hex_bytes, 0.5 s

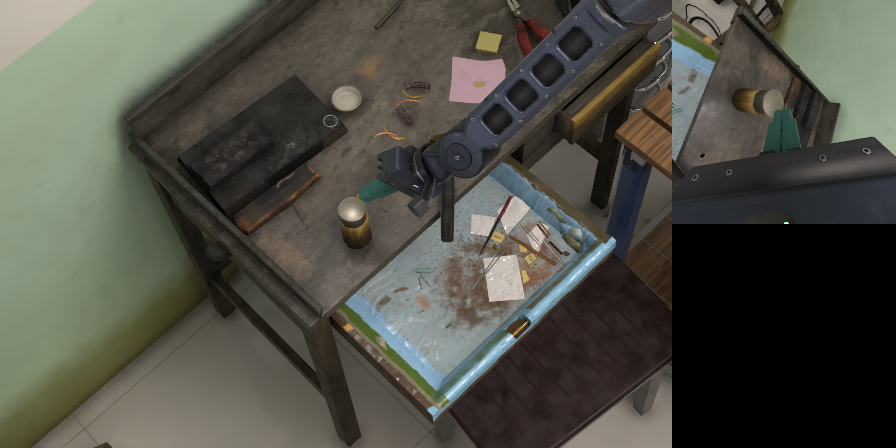R -115 1655 926, -77 64 2, -64 -77 2, 0. Camera 1811, -9 88 46, 99 10 0

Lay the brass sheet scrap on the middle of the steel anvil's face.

81E7E58E5800800800FFF
